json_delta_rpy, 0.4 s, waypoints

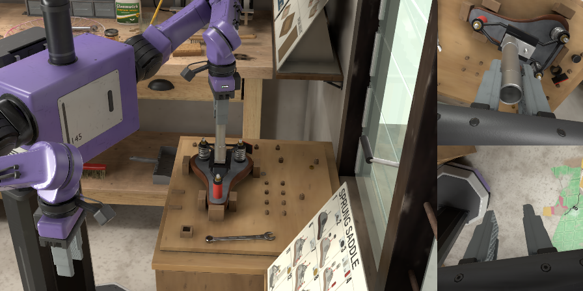R 409 -351 1038, 0 0 -100, 42 -91 0, 34. L 345 230 1053, 0 0 -100, -71 71 0, 25. Base. Camera 1085 -870 1793, -48 70 -53, 83 56 1

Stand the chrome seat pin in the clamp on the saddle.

{"right": {"position": {"x": -0.1, "y": -0.2, "z": -0.1}}, "left": {"position": {"x": -0.5, "y": 0.2, "z": -4.8}, "grip": 0.14}}
